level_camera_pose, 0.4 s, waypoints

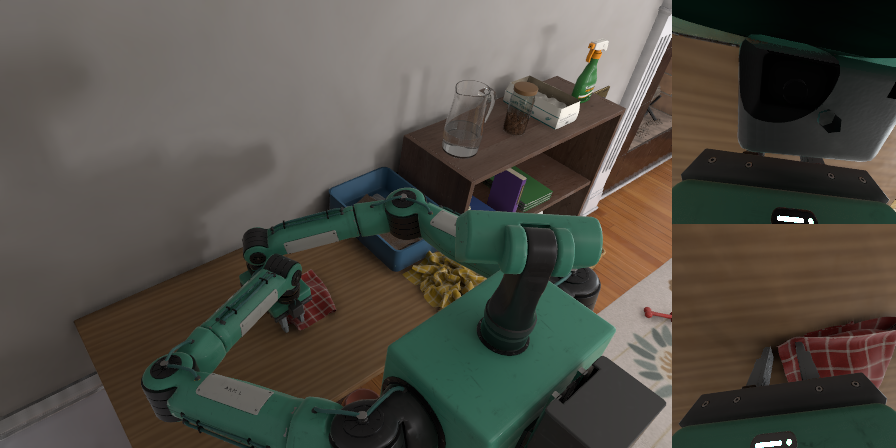R -144 1142 980, 6 100 5, 78 -8 62, 34. L -68 1141 903, 10 99 8, 78 -13 61, 38. Base. Camera 1158, 3 66 75, 100 -4 0
R464785495506600505578492562034 L483785476510599508578487561038 B500500500

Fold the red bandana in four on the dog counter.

R464787495 L483786476
